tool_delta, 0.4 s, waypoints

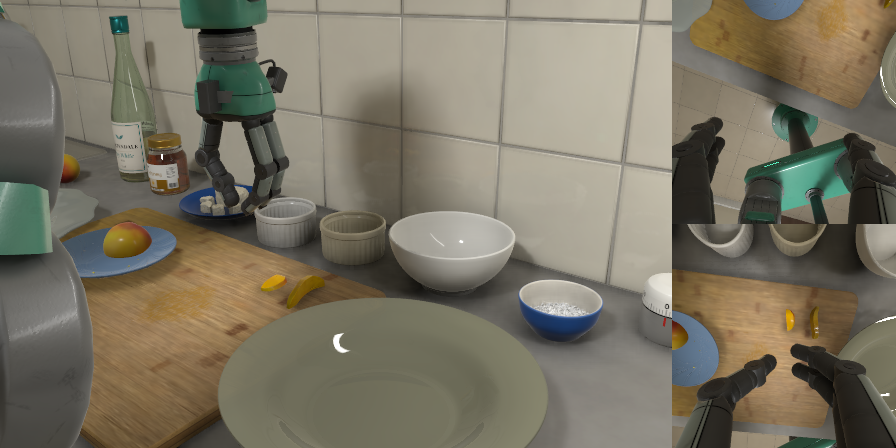R -112 238 694, 0 100 1, 85 0 -52, 15, tips 0 -17 146, 12 15 147, -12 16 146. L -374 127 521, 0 100 0, 92 0 -39, 126, tips 0 75 145, 12 -74 147, -12 -74 147. Camera 377, -1 37 93, 100 3 0

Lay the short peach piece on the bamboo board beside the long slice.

R496499493500499500501t500500500i500500500m500500500 L500500500
